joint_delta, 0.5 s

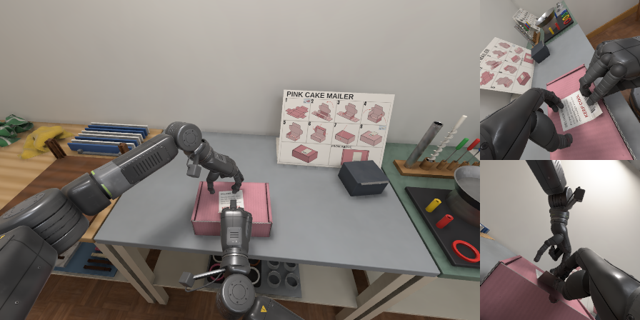R joints 12 9 -58 106 -72 -63 76, 459 3 865, 82 -4 -57, 57 -3 82, 0, tips 15 41 123, 24 50 126, 6 52 124, -10 43 56, -22 42 51. L joints 71 20 -69 71 85 -69 -37, 539 23 870, -2 8 -100, -16 98 8, 52, tips 15 -13 125, 24 -80 125, 6 -81 125, -10 -41 66, -21 -39 60. Torso joints 283. Base. Head -3 39. Camera 101 -4 1381, 75 -4 -66, -5 -100 0

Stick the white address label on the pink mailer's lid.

R513463513458481475503500t502514495i498494498m500492496r500500500l500500500 L503489503472496505493499t500499500i500500500m500500500r500500500l500500500 B500500500
